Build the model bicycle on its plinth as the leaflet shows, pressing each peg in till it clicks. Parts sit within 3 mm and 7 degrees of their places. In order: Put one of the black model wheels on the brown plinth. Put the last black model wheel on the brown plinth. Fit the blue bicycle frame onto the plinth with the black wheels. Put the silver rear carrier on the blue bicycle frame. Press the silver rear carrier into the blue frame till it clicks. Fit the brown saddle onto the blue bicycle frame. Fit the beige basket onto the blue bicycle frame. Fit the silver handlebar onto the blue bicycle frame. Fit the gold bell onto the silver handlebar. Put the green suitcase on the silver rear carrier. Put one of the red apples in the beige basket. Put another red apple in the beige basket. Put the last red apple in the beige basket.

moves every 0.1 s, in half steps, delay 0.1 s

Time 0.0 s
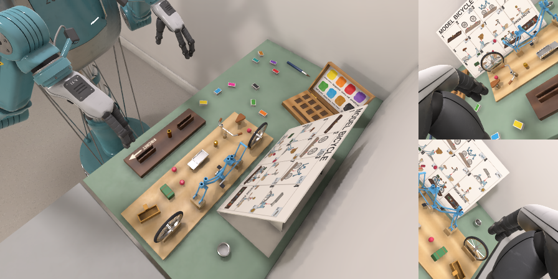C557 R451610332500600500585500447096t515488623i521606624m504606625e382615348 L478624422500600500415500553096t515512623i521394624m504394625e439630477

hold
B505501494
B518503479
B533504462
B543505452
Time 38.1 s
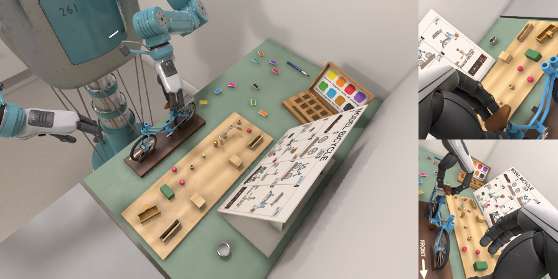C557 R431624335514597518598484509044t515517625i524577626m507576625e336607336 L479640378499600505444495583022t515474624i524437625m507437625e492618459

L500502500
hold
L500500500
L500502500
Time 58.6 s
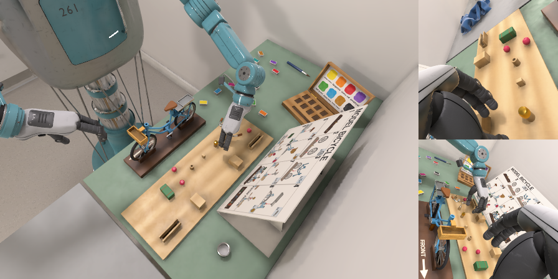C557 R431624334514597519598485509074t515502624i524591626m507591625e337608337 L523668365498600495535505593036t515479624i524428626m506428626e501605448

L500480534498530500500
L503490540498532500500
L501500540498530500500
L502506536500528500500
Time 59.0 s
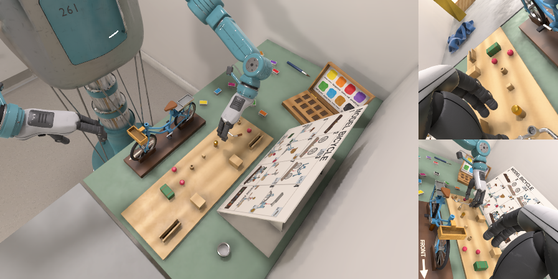C557 R431624335514597519598485509074t515502624i524591626m507591625e337608337 L523664371497600494554507584036t515479624i524428626m506428626e504604451

L501506528500524500500
L502502514500514500500
hold
hold
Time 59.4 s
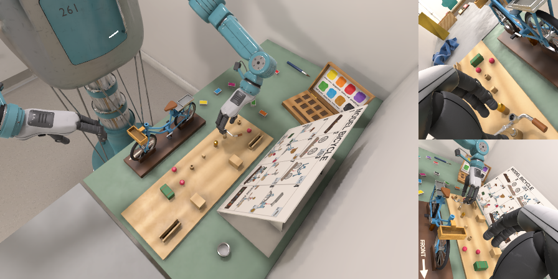C557 R431624334514597519598485509074t515502624i524591626m507591625e337608337 L524664377496600494567507574036t515479624i524428626m506428626e505603451

hold
L498514498504504498500t500494500i500506500m500505500
L498528496507508495500
L497532494509510493500i500506500m500505500
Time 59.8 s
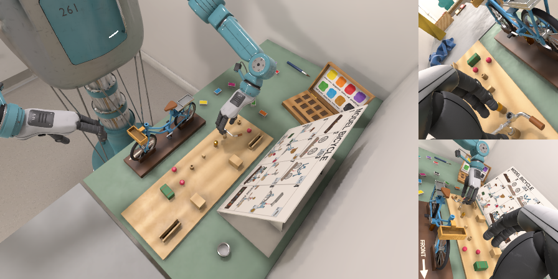C557 R431624335514597519598485509074t515502624i524591626m507591625e337608337 L524667377497600496568505573031t515476624i524431626m506430626e504602450

L497526494507508493500t500495500i500506500m500506500
L500516496505506495500t500496500i500506500m500505500
Lt500496500i500506500m500506500
L500500500t500496500i500507500m500506500
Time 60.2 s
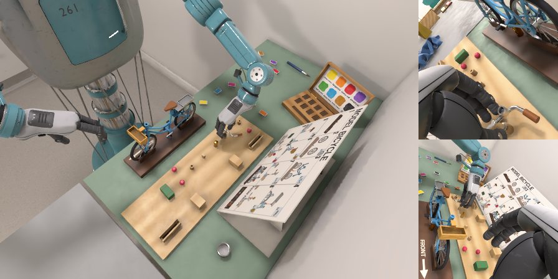C557 R431624334514597519598485509074t515502624i524591626m507591625e337608337 L523671376500600501572499569018t515470624i524438626m506437626e502600442

Lt500496500i500506500m500506500
Lt500495500i500507500m500506500
Lt500495500i500507500m500506500
Lt500495500m500506499
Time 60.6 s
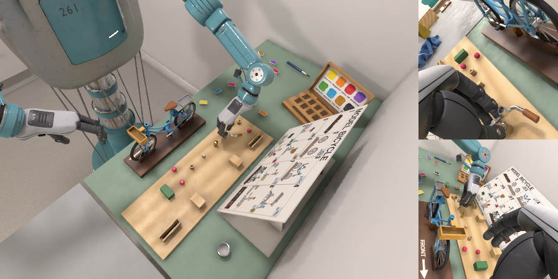C557 R431624334514597519598485509074t515502624i524591626m507591625e337608337 L523671376501600501572499569006t515465625i524445626m506444626e502600442

Lt500495500
Lt500496499i499504499m500502499
Lt501491497i498506498m500503498
Lt501487495i498509497m500506497
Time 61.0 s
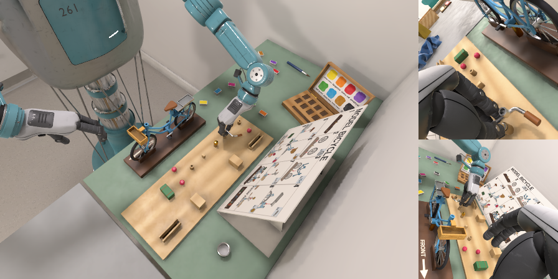C557 R431624334514597519598485509074t515502624i524591626m507591625e337608337 L523671376501600501572499569002t515464625i524448626m506446626e502600442

hold
Lt501486495i498509496m499508496
L500488500
L500468500t502486495i497508497
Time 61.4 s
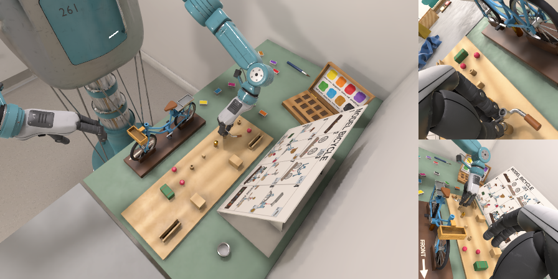C557 R431624334514597519598485509074t515502624i524591626m507591625e337608337 L523671376500600501572499569000t515463624i525450626m507447625e502600442

L494450499
L481442496500498500500
L465436492e519500540
L444430487502496500500
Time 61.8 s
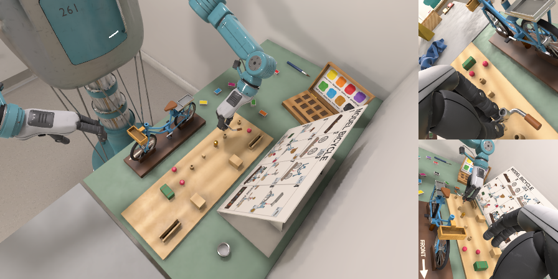C557 R431624334514597519598485509074t515502624i524591626m507591625e337608337 L521660375501600501572499570000t514463624i524450626m506448625e505601448

L429428483504494500500
L421432480504494500500t503486495m500506497
L419436478502494500500
L414442476502492500500
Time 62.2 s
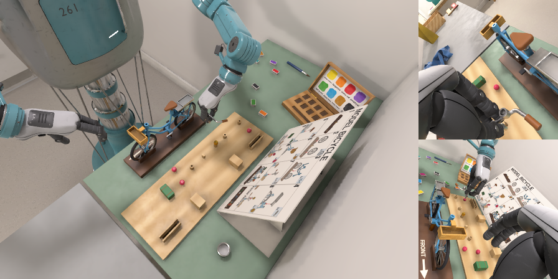C557 R431624334514597519598485509074t515502624i524591626m507591625e337608337 L506645372502600503569496572000t515463624i524450626m507448625e507600454

L410446475504492500500
L408452475504492500500
R500500500 L406456475504494500500
L404462474502494498500
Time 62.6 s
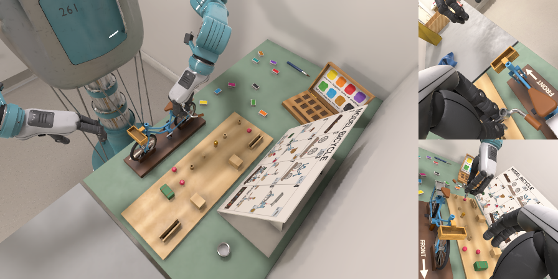C557 R431624334514597519598485509074t515502624i524591626m507591625e337608337 L487634366503600506564493576000t515463624i524450626m507448625e506600450

L402472474502494498500
L404484476502496500500
L421500480502498502500
L448516486
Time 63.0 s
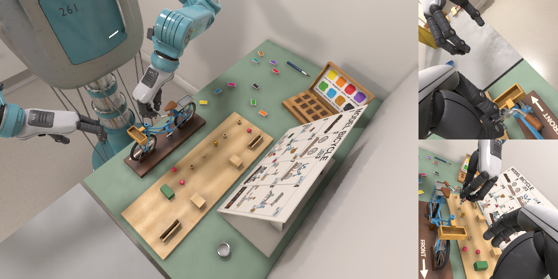C557 R431624335513597519598485509074t515502624i524591626m507591625e337608337 L466629361504600508562491578000t515463624i524450626m507448625e500601441

L473520493
L490512499t504485495m499506498
L498504500
hold
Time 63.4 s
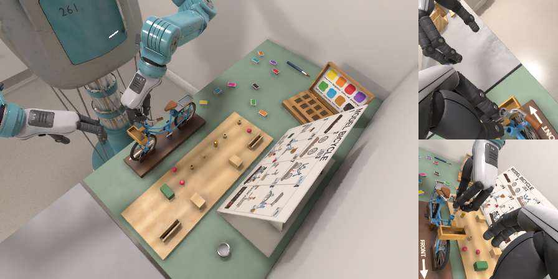C557 R431624335514597519598485509074t515502624i524591626m507591625e337608337 L461632360504600508561491578000t515463624i524450626m507448625e497602438

hold
L502502498502496502500
L504504498506492503500
L504504498508490503500
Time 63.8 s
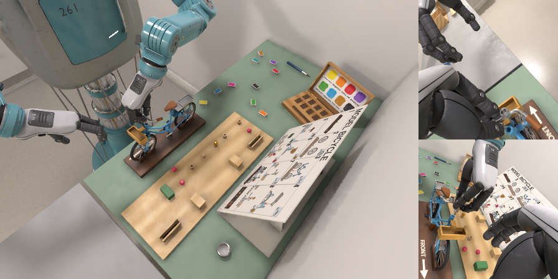C557 R431624335514597519598485509074t515502624i524591626m507591625e337608337 L461633360503600509560491579000t515463624i524450626m507448626e497603438

L502502498506492503500
L500502498504494501500
hold
hold
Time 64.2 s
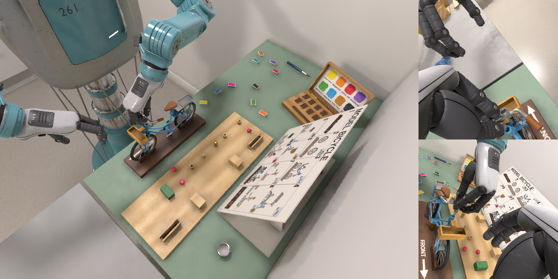C557 R431624335514597519598485509074t515502624i524591626m507591625e337608337 L462633359500599514556488582000t515463624i524450626m507448626e496602437

hold
L502502502500502502500
L502504502502502504500
L502508500
L500510500
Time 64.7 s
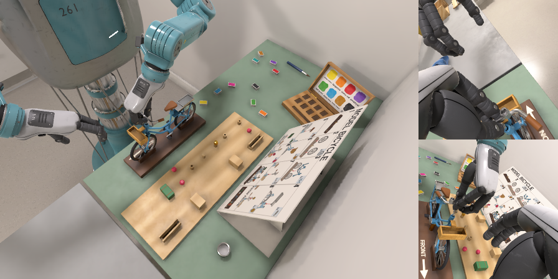C557 R431624335514597519598485509074t515502624i524591626m507591625e337608337 L462634360499599515557488582000t515463624i524450626m507448626e496602437

hold
hold
hold
L500506500500498500500
L500512498
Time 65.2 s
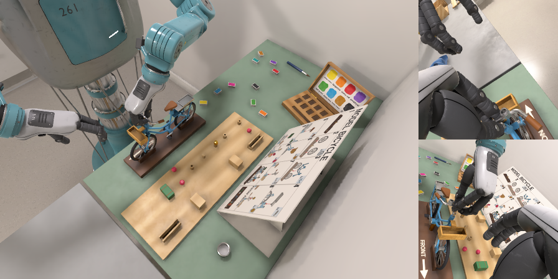C557 R431624335514597519598485509074t515502624i524591626m507591625e337608337 L462635360499599515557488582000t515463624i524450626m507448626e496603437

L500516498
L500514500
L500510500
L500506500
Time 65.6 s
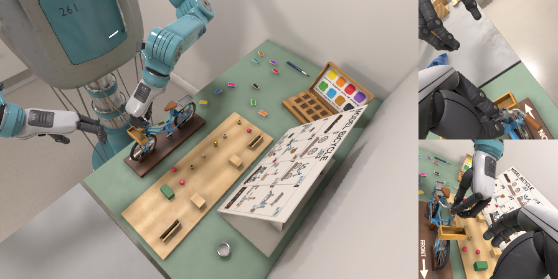C557 R431624335514597519598485509074t515502624i524591626m507591625e337608337 L462637359499599515556489582000t516462624i524450626m507449625e495604437

L500500500
L500494500
hold
hold
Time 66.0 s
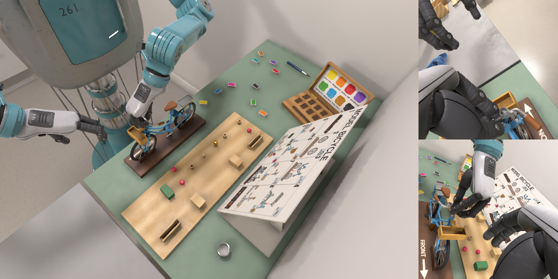C557 R431624335514597519598485509074t515502624i524591626m507591625e337608337 L462638360499599515556488582000t516462624i524450626m507449625e495604438

Lt502489497i498505498m499504498
Lt501496499i499502499m500501499
L498498498t500501500i500499500m500499500
Lt500501500i500499500m500499500
Lt500502500i500498500m500498500
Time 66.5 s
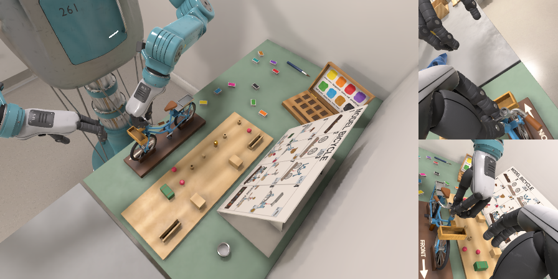C557 R431624335514597519598485509074t515502624i524591626m507591625e337608337 L462637359499599515556488582001t516464625i524448626m507448626e495604438

L500496500t500502499i500498500m500498499
L500478500t500505499i500492500m500493499
L504460501500498500500t500512499i500487500m500488499
L521450503500494500500t500516500i500484500m500483500
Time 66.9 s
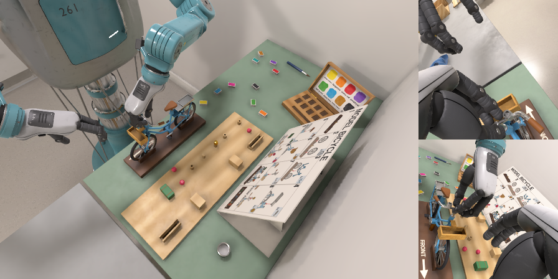C557 R431624335514597519598485509074t515502624i524591626m507591625e337608337 L462634359499599515556489582009t515467624i524444626m507443625e496603437

L541452507498490500500t500511501i500486500
L568474510498484498500t500504501
L586500511496478499500t500499500m499498500
L590528511494474499500i500499500
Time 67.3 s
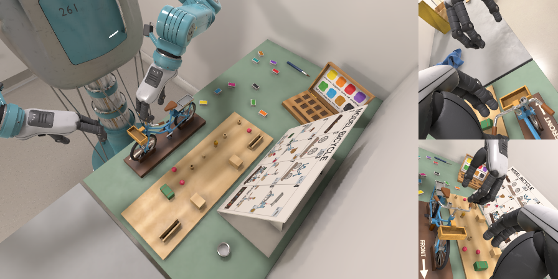C557 R431624335514597519598485509074t515502624i524591626m507591625e337608337 L472627361498599513548490587037t515480625i524428626m507428625e500600439

L586548511494472497500
L578562512494470497500
L574566511494468497500
L570572509494468497500
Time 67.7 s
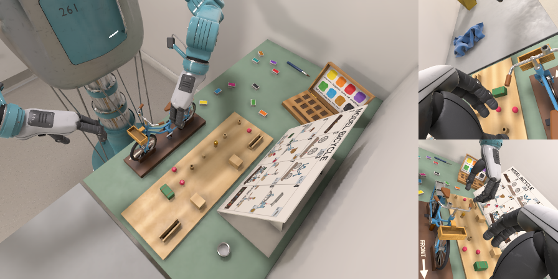C557 R431624335514597519598485509074t515502624i524591626m507591625e337608337 L490637363497600508528493596035t515478624i524428626m506428625e504603450

L566576510493468495500
L564580510493470495500
L560580509492472497500
L555578507494478497500
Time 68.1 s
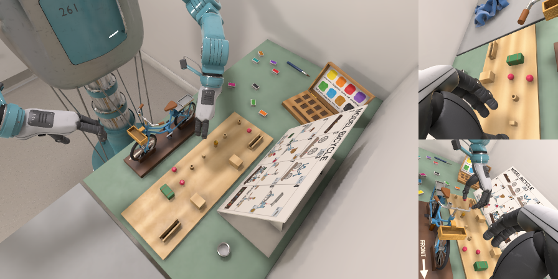C557 R431624335514597519598485509074t515502624i524591626m507591625e337608337 L504653365499600503505497600035t515478624i524428626m506428625e502609458

L549574506496484497500
L537560504498490498500
L525544503
L512522502
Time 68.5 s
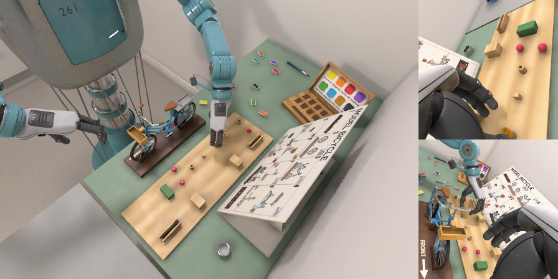C557 R431624335514597519598485509074t515502624i524591626m507591625e337608337 L514668366499600500495500600035t515478624i524428626m506428625e499612460

hold
L500500500
hold
hold
L500512498t500496500i500506500m500505500
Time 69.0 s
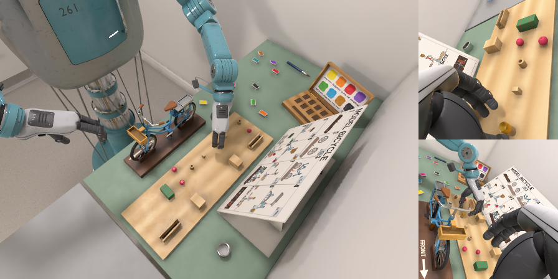C557 R431624335514597519598485509074t515502624i524591626m507591625e337608337 L515670367500600500495500600035t515478624i524428626m506428625e498613460

L500524498
L500530500i500507499m500505500
L500526500t500497501i500507500m500505500
L500516500t500497500i500506500m500505500
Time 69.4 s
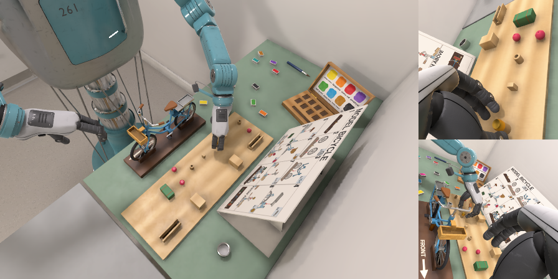C557 R431624335514597519598485509074t515502624i524591626m507591625e337608337 L515674366500600500495500600026t516474624i524435625m506433625e497614458

Lt500496500i500505500m500505500
Lt500495500i500506500m500505500
Li500506500m500505500
Lt499496500i500506500m500505500
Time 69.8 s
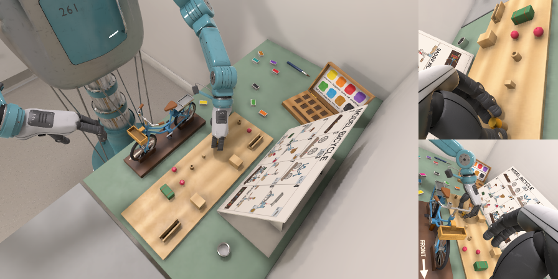C557 R431624335514597519598485509074t515502624i524591626m507591625e337608337 L515676366500600500495500600015t516470624i524441626m506439625e497614458

Lt499495500i499507500m500505500
Lt500497500i499502500m500505500
Lt500500499i499501499m500505500
Lt501493498i499506497m500502498
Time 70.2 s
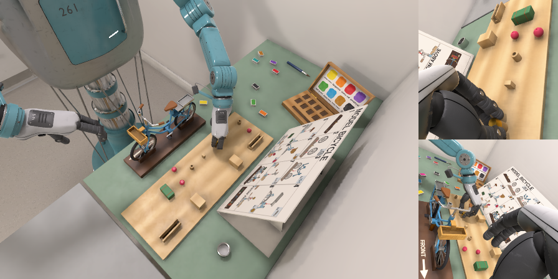C557 R431624335514597519598485509074t515502624i524591626m507591625e337608337 L515676366500600500495500600008t515468625i524446627m506444626e497614458

Lt501486496i499508497m500504497
Lt502480494i498508496m500506496
Lt502484495i498505497m500505497
Lt503483495i498505498m499506497
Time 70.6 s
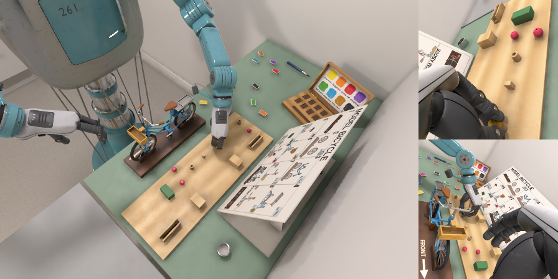C557 R431624335514597519598485509074t515502624i524591626m507591625e337608337 L514676366500600500495500600005t514467624i524449626m506444625e496614458

L502488502t503483494i498506497m499507496
L502468502
L494450501
L478442499500498498500e514490514
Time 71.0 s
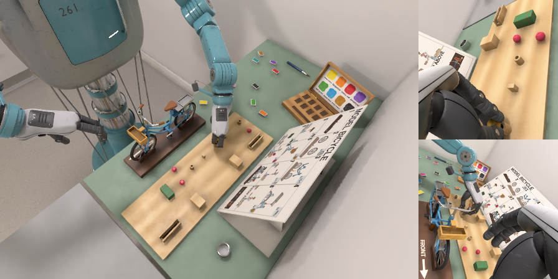C557 R431624335514597519598485509074t515502624i524591626m507591625e337608337 L515671366500600500495500600005t513467624i523450626m506444625e497614459

L459436497500496498500
L443428495500492500500
L433424496500490500500
L429422497500490500500t505483495i499504498
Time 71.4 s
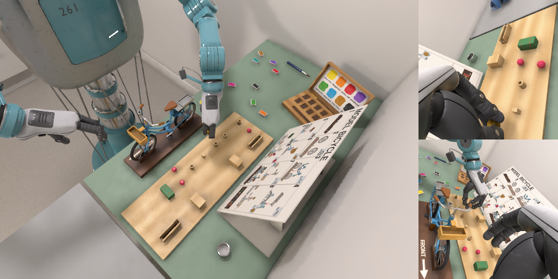C557 R431624335514597519598485509074t515502624i524591626m507591625e337608337 L505657366501600500490500600005t513467624i523450625m506444625e499612462

L427424497500488500500
L425428495500488500500
L423430495500488500500
L423432495502488500500
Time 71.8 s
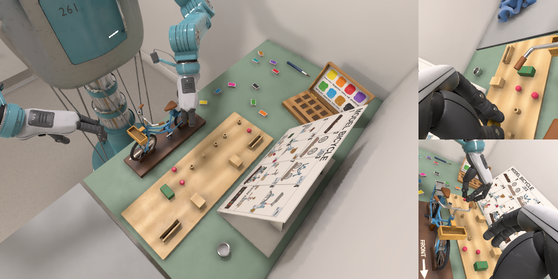C557 R431624335514597519598485509074t515502624i524591626m507591625e337608337 L489641365501600499482501598005t513467624i524450625m506444625e497614459

L419436494502488500500
L415440494500490500500e485488441
L413452495500490500500e501470441
L411472495502492500500e497470444
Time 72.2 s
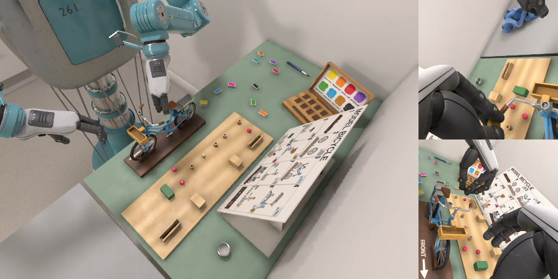C557 R431624335513597519598485509074t515502624i524591626m507591625e337608337 L472628364502600499473501596005t513467624i524450625m506444625e493613448

L425496497t506482494i499504498e483488460
L451518498
L476524499500500500500
hold
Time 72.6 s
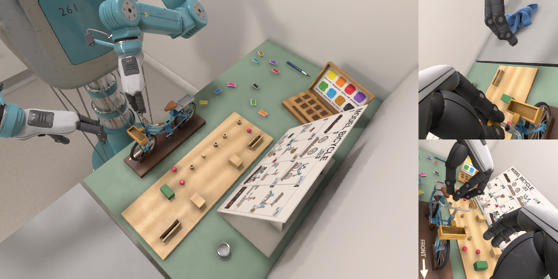C557 R431624334514597519598485509074t515502624i524591626m507591625e337608337 L458628363502600500471501596004t514467624i524450625m506444625e491610440

hold
hold
L500504500502498502500
L498508498504494503500
hold
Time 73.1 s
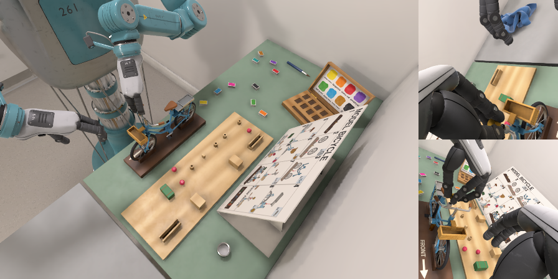C557 R431624335514597519598485509074t515502624i524591626m507591625e337608337 L458629363502600500470500595004t514467624i524450625m506444625e490611440

L500504500
L502506500
L500508500
L500506500
